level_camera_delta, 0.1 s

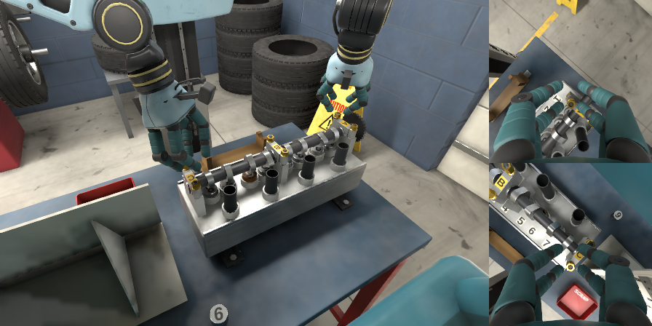R -93 305 360, 27 96 -9, -32 0 -95, 20, tips 19 -18 131, 19 18 131, -19 19 131, -19 -19 131. L 218 305 552, 13 93 34, 93 0 -35, 20, tips 19 18 131, 19 -18 131, -19 -18 131, -19 19 131. Base. Camera 509, 0 66 75, 100 0 0

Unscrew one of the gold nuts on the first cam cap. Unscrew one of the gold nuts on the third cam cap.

R495500492499571500499t500499500i500500500m500500500r500500500 L506498493511570491501i500499500m500501500r500500500 B500500500
